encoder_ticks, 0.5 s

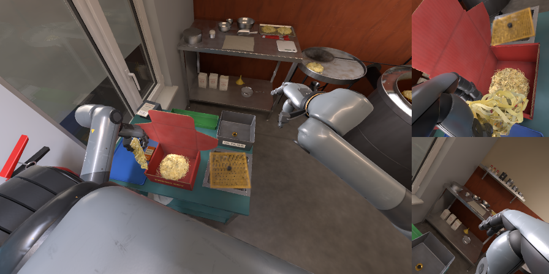R joints 35 51 -43 131 22 -69 53, 558 -63 433, 31 12 -94, 88 34 33, 96, tips 17 -13 122, 29 106 123, 6 107 125, -18 107 121. L joints -19 17 27 129 43 -101 -41, 322 432 232, -22 14 -96, -82 50 26, 29, tips 18 -26 123, 26 -72 125, 6 -72 124, -15 -71 121. Torso joints 873. Base. Head 22 55. Camera 117 26 797, 53 21 -82, 37 -93 0
2448,2633,1564,3543,2299,1263,2647,96,17,-13,122,29,106,123,6,107,125,-18,107,121,1829,2245,2352,3513,2534,903,1580,29,18,-26,123,26,-72,125,6,-72,124,-15,-71,121,873,0,0,2048,2297,2673

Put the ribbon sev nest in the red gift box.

2447,2633,1564,3542,2299,1264,2647,96,17,-13,122,29,106,124,6,107,125,-18,107,121,1824,2382,2239,3527,2631,910,1514,15,19,-37,121,25,-65,123,6,-69,123,-15,-70,121,874,0,0,2048,2297,2673
